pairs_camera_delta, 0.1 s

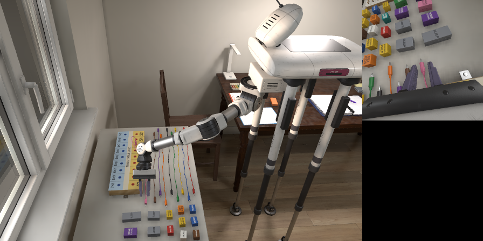R -181 366 1409, 2 98 -18, -100 1 -5, 25. Base. Camera 1907, 2 -83 -56

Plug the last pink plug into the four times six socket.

position x=+1 y=+3 z=+1 rotation rx=+0.0 ry=-0.2 rz=-0.1
